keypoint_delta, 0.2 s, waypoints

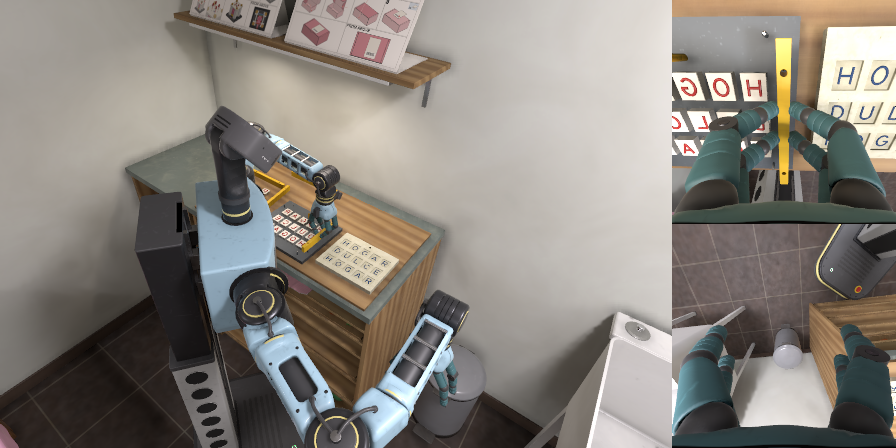R 233 804 459, 0 100 0, -73 0 68, 112, tips 19 -66 131, 19 66 131, -19 66 131, -19 -66 131. L -2 897 1044, -3 100 1, 79 3 -61, 6, tips 18 11 130, 19 -11 130, -19 -11 130, -19 11 130. Base. Camera 967, 3 64 77, 100 -5 0

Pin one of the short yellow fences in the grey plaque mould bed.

R500500500500500500500500500t500500500i500500500m500500500r500500500 L499504499496501503505501496t500483492i500527485m500526485r500475486 B500500500
